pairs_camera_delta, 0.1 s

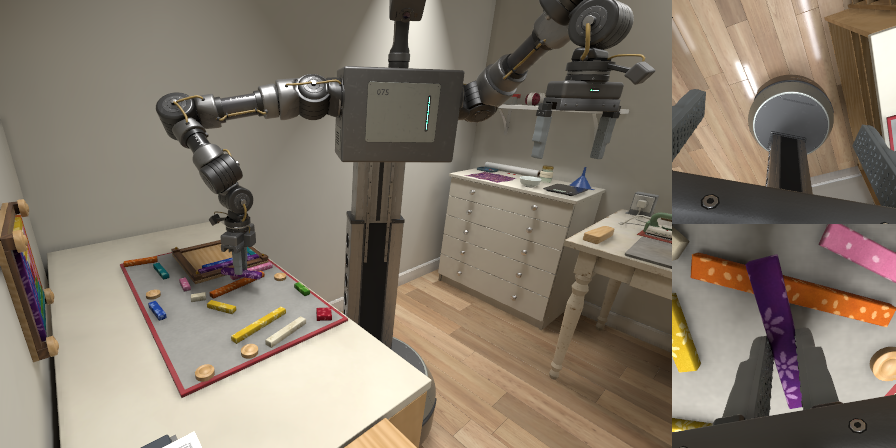R -273 126 1021, -3 94 35, 24 -33 91, 19. L 430 -134 660, -3 94 35, -99 2 -12, 110. Base. Camera 562, 3 -94 -35

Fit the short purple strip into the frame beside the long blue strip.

R: position x=-29 y=-17 z=+45 rotation rx=+0.4 ry=-13.6 rz=-5.1 grip=-19 | L: position x=+0 y=+0 z=+0 | base forward=+0 left=+0 turn_left=+0.0
